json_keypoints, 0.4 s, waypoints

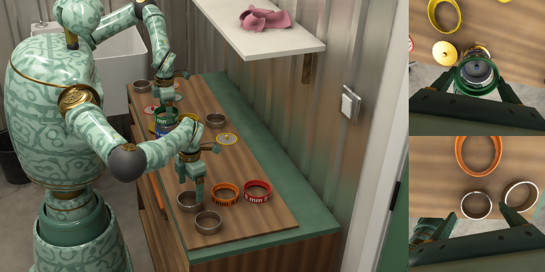R 379 -352 78, 0 -1 -100, 27 -96 1, 97. L 385 2 149, 0 0 -100, 1 -100 0, 88. Base. Camera 77 -1545 1076, 23 80 -55, 96 -28 0
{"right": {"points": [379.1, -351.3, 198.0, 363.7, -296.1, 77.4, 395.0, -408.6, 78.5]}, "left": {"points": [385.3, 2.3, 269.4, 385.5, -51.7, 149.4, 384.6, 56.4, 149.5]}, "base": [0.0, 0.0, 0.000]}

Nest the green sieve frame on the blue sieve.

{"right": {"points": [379.3, -351.3, 197.7, 363.8, -296.1, 77.2, 395.0, -408.6, 78.3]}, "left": {"points": [384.6, 2.5, 246.4, 384.7, -46.5, 126.4, 384.0, 51.6, 126.5]}}
